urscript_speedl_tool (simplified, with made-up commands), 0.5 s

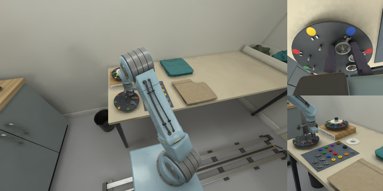R -118 586 549, 0 100 1, 100 0 5, 30. Camera 639, 0 74 67, 100 0 0

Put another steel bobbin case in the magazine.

speedl(in_tool([0.001, 0.000, 0.002, 0.00, 0.00, 0.00]), a=5)
rq_move(96)
